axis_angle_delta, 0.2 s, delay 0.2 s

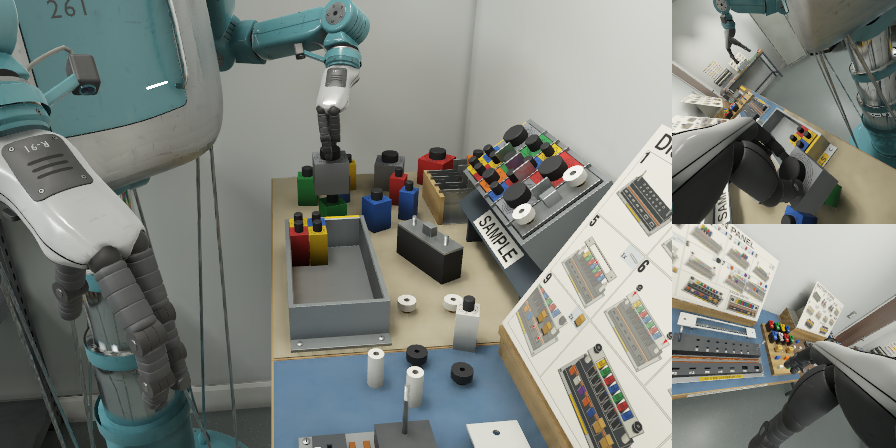R 508 -253 272, 0 0 -100, 100 0 0, 96, tips 15 -12 123, 21 106 124, 4 106 125. L 188 338 162, -1 0 -100, -55 83 1, 18, tips 15 -24 124, 16 -68 125, 7 -45 63. Base. Camera 814 -390 512, -57 68 -46, 77 64 -1

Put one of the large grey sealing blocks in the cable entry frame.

right position: 0.0 0.0 0.0; rotation: 0.98 0.06 0.16 0.1
left position: 7.5 -5.5 -0.5; rotation: -0.01 -0.13 -0.99 2.8; gripper: 0.2; thumb: 0.2 -2.3 -0.7; index: 0.2 2.3 -0.8; middle: 0.0 0.0 0.0
base: 0.0 0.0 0.0
